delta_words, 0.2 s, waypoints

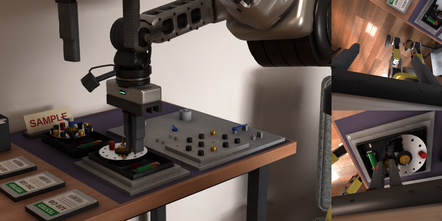R -61 357 978, 0 100 0, -65 0 76, 11. L -85 124 733, 0 100 0, 57 0 82, 110. Base. Camera 1266, 0 28 96, 100 1 0

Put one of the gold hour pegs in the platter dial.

R down 5 tipaway 0 close 2 L right 0 B500500500
